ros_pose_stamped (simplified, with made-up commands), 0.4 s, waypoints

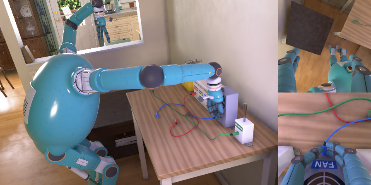R 550 -544 49, 7 -2 -100, 22 98 -1, 5, tips 0 -11 144, 12 11 146, -12 11 146. L 356 256 356, 0 0 -100, 0 -100 0, 126, tips 0 75 145, 12 -74 147, -12 -74 147. Base. Camera -169 -1236 665, 39 82 -42, 86 -49 -13
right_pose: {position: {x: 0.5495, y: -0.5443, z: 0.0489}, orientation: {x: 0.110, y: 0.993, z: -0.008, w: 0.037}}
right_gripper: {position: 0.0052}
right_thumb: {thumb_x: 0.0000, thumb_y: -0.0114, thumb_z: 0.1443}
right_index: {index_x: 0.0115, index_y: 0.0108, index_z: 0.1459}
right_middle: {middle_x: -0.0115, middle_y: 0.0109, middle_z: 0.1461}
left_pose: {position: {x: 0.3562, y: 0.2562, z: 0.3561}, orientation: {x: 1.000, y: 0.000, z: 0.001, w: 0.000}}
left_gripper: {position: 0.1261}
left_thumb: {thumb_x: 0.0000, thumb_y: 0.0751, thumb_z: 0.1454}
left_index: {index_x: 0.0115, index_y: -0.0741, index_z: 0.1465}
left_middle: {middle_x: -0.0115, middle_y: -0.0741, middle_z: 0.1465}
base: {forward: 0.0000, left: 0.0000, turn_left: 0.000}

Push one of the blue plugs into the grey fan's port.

right_pose: {position: {x: 0.5595, y: -0.5472, z: 0.0490}, orientation: {x: 0.110, y: 0.993, z: -0.012, w: 0.046}}
right_gripper: {position: 0.0000}
right_thumb: {thumb_x: 0.0000, thumb_y: 0.0163, thumb_z: 0.1276}
right_index: {index_x: 0.0115, index_y: -0.0126, index_z: 0.1336}
right_middle: {middle_x: -0.0115, middle_y: -0.0131, middle_z: 0.1341}
left_pose: {position: {x: 0.3573, y: 0.2558, z: 0.3558}, orientation: {x: 1.000, y: 0.000, z: 0.000, w: 0.000}}
